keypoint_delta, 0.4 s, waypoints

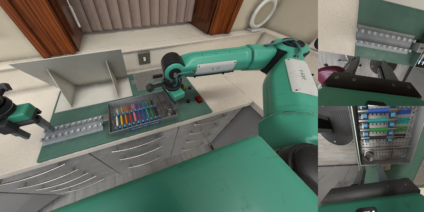R 67 419 355, 10 99 5, -44 0 90, 34. L -433 378 186, 0 100 0, 95 0 31, 68. Base. Camera 510, 0 77 63, 100 0 0

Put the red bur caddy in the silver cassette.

R589479540510502521454502479 L501500499 B500500500
